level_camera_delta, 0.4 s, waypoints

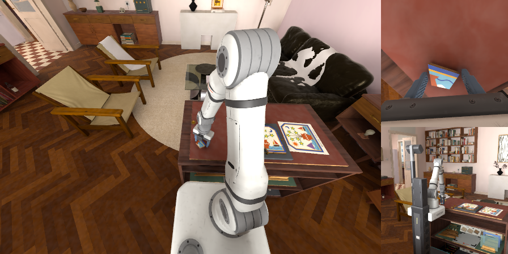R 72 676 417, 0 100 0, 84 0 -54, 69. Base. Head 3 52. Camera 1530, 0 78 62, 100 0 0

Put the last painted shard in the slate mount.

R500500500500501500488 B500500500
